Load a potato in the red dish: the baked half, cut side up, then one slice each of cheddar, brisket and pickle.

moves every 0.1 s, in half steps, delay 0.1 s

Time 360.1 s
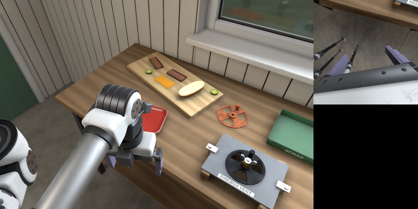C545 R480632323502600502598499478110e438588243

hold
Re507510499
Re517528496
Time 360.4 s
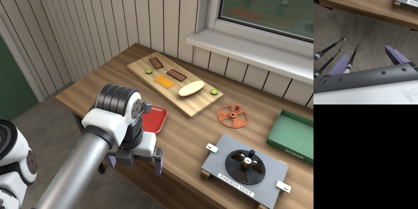C545 R480632323502600502598499478110e438588243

hold
Re511516498
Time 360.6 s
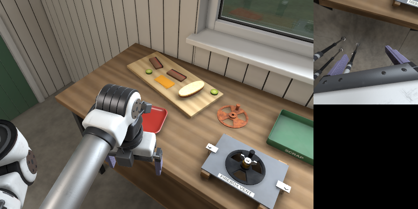C545 R480633323502600502598499478110e440591242

hold
hold
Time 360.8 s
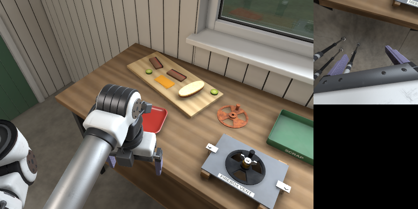C545 R480632323502600502598499478110e441592242

hold
hold
B501503500
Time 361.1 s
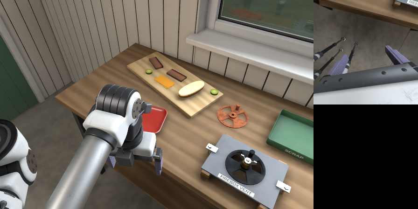C545 R480632323502600502598499478110e441592242

B502508500
B503514500
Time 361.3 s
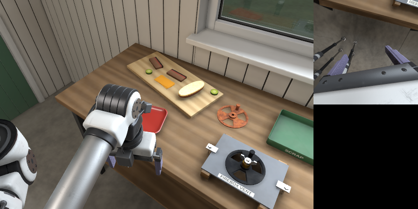C545 R480632324502600502598499478110e440592243

B504519500
B505523500
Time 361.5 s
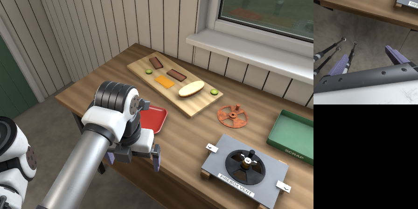C545 R478632327502600502598499478110e439592247

B506527500
B507531500
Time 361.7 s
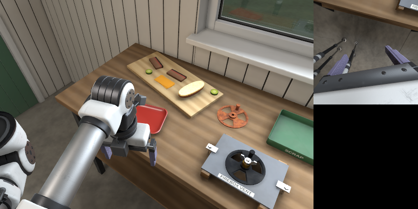C545 R476632332502600502598499478110e436592251

B508535500
B509538501
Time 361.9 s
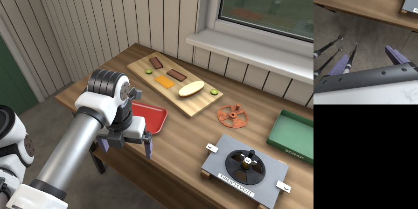C545 R472632338502600502598499478110e433592257

B510541501
B510543500
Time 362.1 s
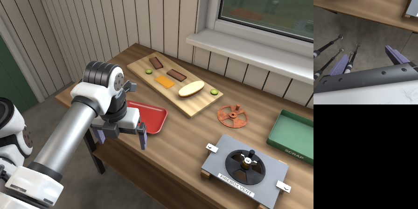C545 R469632346502600502598499479110e429592265

B510545500
B511546500
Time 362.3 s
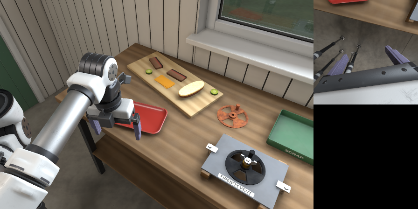C545 R464632354502600502598499478110e425592273

B511547501
B511547500
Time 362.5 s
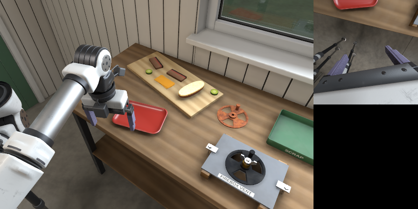C545 R460632363502600502598499479110e421592282

B510547500
B511546500
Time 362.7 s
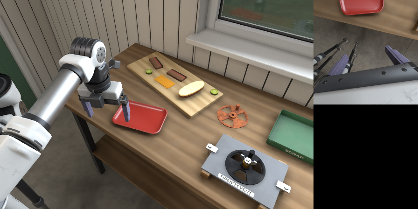C545 R455632371502600502598499479110e416592290

B510545501
B510542501
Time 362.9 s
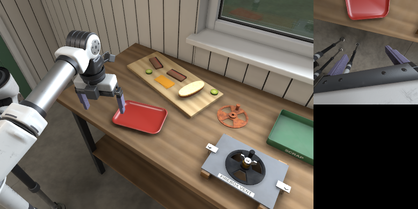C545 R451632380502600502598499479110e412592299

B509540500
B509537500
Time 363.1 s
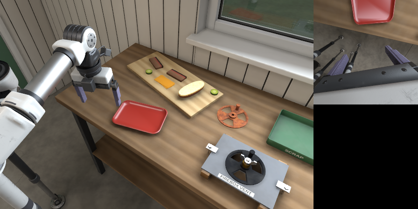C545 R447632387502600502598499479110e408592306

B508534500
B507530500
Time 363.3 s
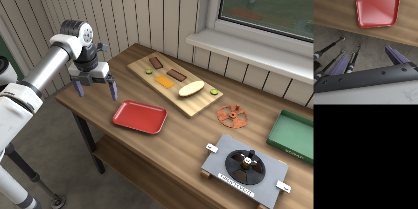C545 R444632394502600501598499479110e405592313

B506525500
B505521500
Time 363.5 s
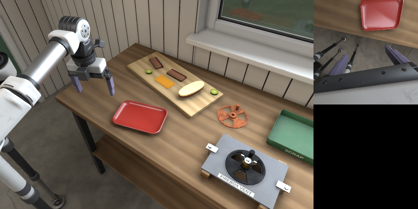C545 R441632399502600502598499479110e402592318

B504516500
B502512500
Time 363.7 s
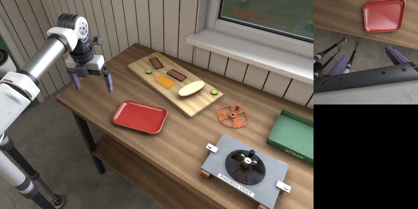C545 R439632402502600502598499479110e400592321

B501507500
hold
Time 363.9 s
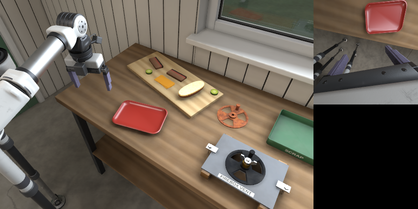C545 R438632403502600502598499479110e399592323

hold
hold
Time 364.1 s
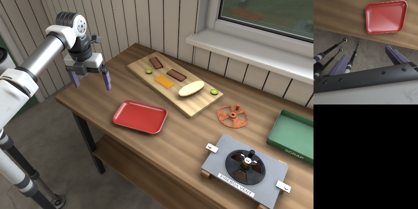C545 R439632403502600502598499479110e399592323

R526508512507506499463
R555518527516514497500
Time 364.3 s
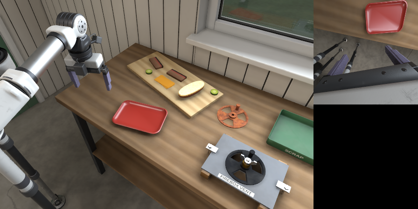C545 R440633404502600503597499477110e400593323

R583528542523520493500
R598534547526524491500
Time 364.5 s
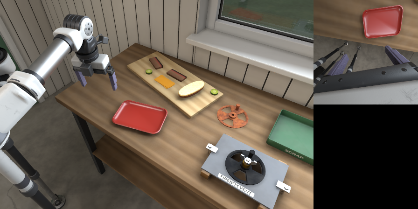C545 R448636408504599510596499471094e404595324

R608534552528526489500
R611534553529526488500
